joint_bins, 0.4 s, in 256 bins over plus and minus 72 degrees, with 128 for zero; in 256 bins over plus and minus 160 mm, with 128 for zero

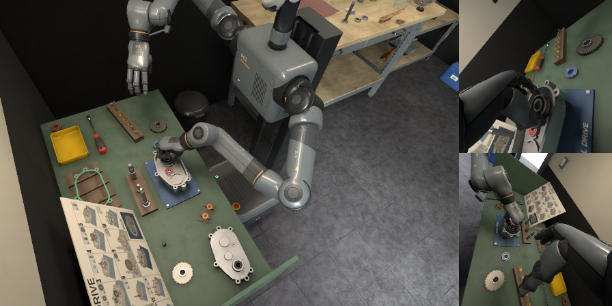R joints 54 101 -34 134 115 -57 -4, 467 -189 1106, 1 -1 -100, 57 82 0, 96, tips 17 -13 122, 29 106 123, 6 107 125, -18 107 121. L joints 43 58 -67 131 18 -57 45, 501 26 915, 29 3 -96, -68 71 -18, 26, tips 17 -16 123, 26 -73 125, 6 -45 64, -14 -43 56. Torso joints 640. Base. Camera 678 600 1807, -37 -44 -82, -85 52 10

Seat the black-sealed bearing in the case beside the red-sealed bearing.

128 128 128 128 128 128 128 255 128 128 128 128 128 128 128 128 128 128 128 128 127 128 127 127 127 129 128 29 127 129 128 128 127 128 128 128 128 128 128 128 128 128 128 128
